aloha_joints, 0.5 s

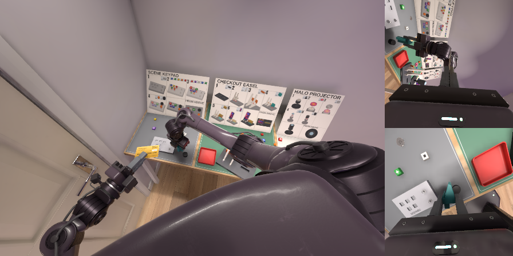R joints 30 16 -35 62 -66 -65 -26, 512 -166 92, 6 -11 -99, -89 -45 0, 29. L joints -22 16 -3 119 -50 2 -69, 406 14 343, 50 -86 -9, 17 0 98, 0. Torso joints 942. Base. Head -28 54. Camera 119 -34 843, 51 -27 -81, -46 -89 0
[-0.388, 0.271, -0.061, 2.073, -0.876, 0.033, -1.211, 0.00, 0.530, 0.288, -0.619, 1.080, -1.157, -1.142, -0.460, 0.26, 0.942, 0.000, 0.000, 0.000, -0.483, 0.948]

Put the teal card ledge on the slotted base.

[-0.389, 0.271, -0.061, 2.073, -0.876, 0.033, -1.211, 0.00, 0.546, 0.242, -0.423, 0.906, -1.048, -1.231, -0.166, 0.00, 0.942, 0.000, 0.000, 0.000, -0.482, 0.948]
